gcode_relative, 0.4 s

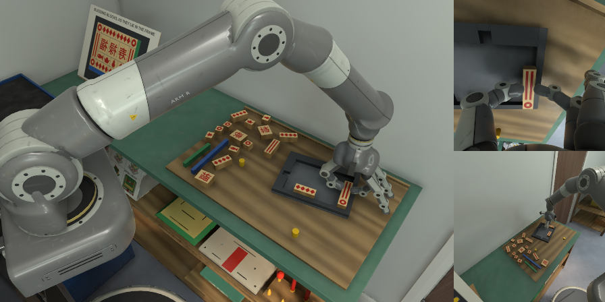R 737 -84 42, 3 -4 -100, 57 -82 5, 17, tips 0 -22 158, 30 111 168, 0 18 160, -30 108 169. Camera 124 -485 805, 36 64 -68, 87 -49 0

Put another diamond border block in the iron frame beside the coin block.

G91 G1 X0.0 Y0.0 Z1.0 A0.0 B0.0 C0.0 S22.2
M100 (thumb) 0.0 -1.0 0.0
M100 (index) 0.0 11.3 -8.7
M100 (middle) 0.0 2.1 0.1
M100 (ring) 0.0 11.8 -8.1
